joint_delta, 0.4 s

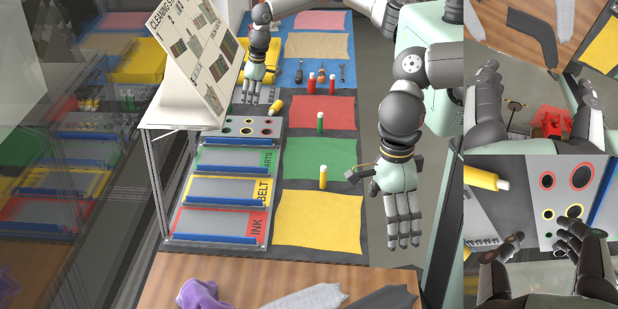R joints 97 83 -107 96 -71 -5 32, 471 -552 133, 16 -4 -99, 33 94 1, 54, tips 0 -36 145, 23 34 147, 0 35 147, -23 35 147. L joints 2 131 8 124 -71 38 -138, 379 411 376, 0 0 -100, 0 -100 0, 126, tips 0 76 145, 23 -74 147, 0 -74 147, -23 -74 147. Torso joints 776. Base. Camera 765 1136 1097, -10 -81 -58, -98 17 -7

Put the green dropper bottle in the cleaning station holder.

R534423440265508597356501t500500500i500500500m500501500r500501500 L500501500499500501500500 B500500500
